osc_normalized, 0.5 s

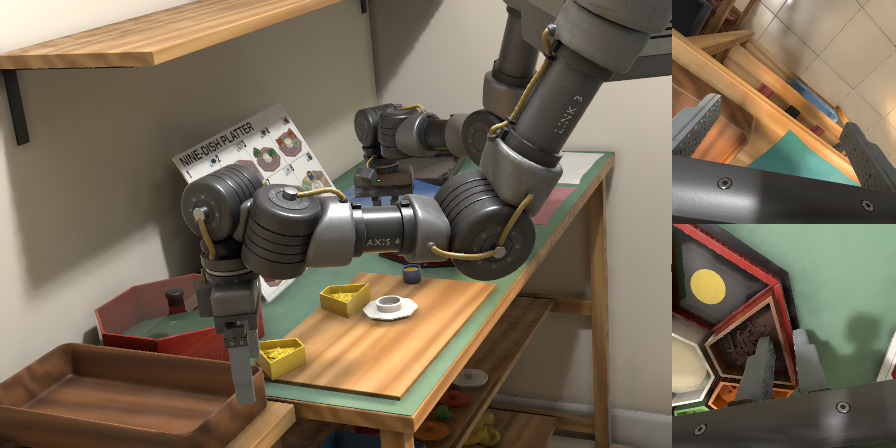R 333 -592 36, 0 0 -100, 99 -16 0, 19. L 546 217 156, 0 0 -100, 0 100 0, 110. Base. Camera 412 1339 695, 1 -95 -31, -99 2 -10

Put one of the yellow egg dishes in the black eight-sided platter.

[0.027, 0.057, 0.098, -0.001, 0.001, 0.020, 0.65, 0.000, 0.000, 0.000, 0.000, 0.000, 0.000, -1.00, 0.000, 0.000, 0.000]
